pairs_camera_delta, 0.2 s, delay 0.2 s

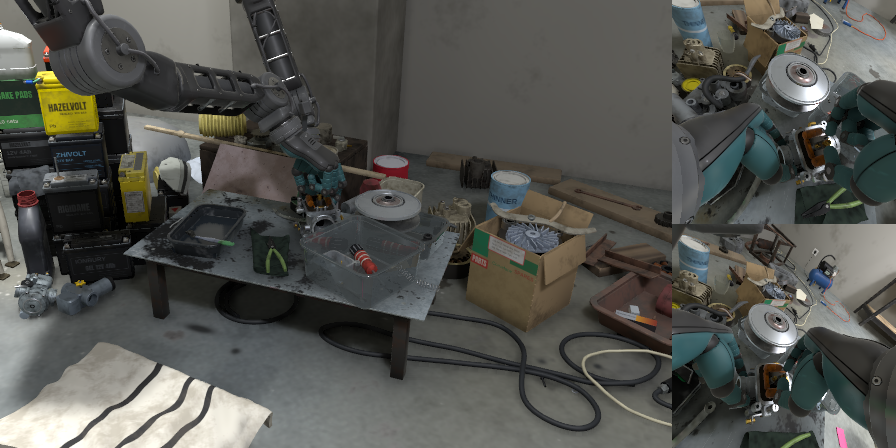R -33 -51 1264, -2 89 46, 95 15 -26, 4, tips 18 33 107, 18 61 108, 7 44 74, -10 40 66. L -41 -37 1326, -26 91 -32, -87 -37 -32, 18, tips 15 -23 124, 15 -68 125, 7 -45 63, -10 -43 56. Base. Camera 639, 2 -89 -46

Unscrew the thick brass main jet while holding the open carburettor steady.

R: position x=+0 y=+1 z=-2 rotation rx=-0.1 ry=+0.4 rz=+0.2 grip=-1 thumb thumb_x=+0 thumb_y=+0 thumb_z=+0 index index_x=+0 index_y=-1 index_z=-1 middle middle_x=+0 middle_y=+0 middle_z=+0 ring ring_x=+0 ring_y=+0 ring_z=+0 | L: position x=+0 y=+1 z=-2 rotation rx=+0.0 ry=+0.0 rz=+0.0 grip=-15 thumb thumb_x=+1 thumb_y=-10 thumb_z=-2 index index_x=+1 index_y=+8 index_z=-2 middle middle_x=+0 middle_y=+0 middle_z=+0 ring ring_x=+0 ring_y=+0 ring_z=+0 | base forward=+0 left=+0 turn_left=+0.0
